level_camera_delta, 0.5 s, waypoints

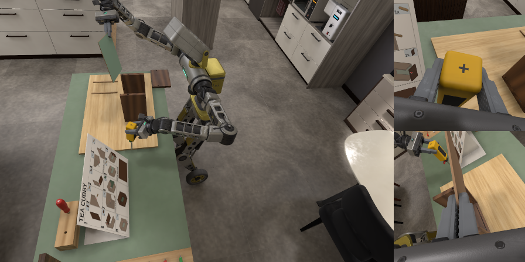R -400 676 1174, 13 58 -81, -98 22 -1, 2. L -234 907 737, -84 47 26, 30 0 95, 42. Base. Camera 2019, 8 77 63, 99 -11 0

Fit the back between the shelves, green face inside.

R541498463512479525498 L500499500500500500490
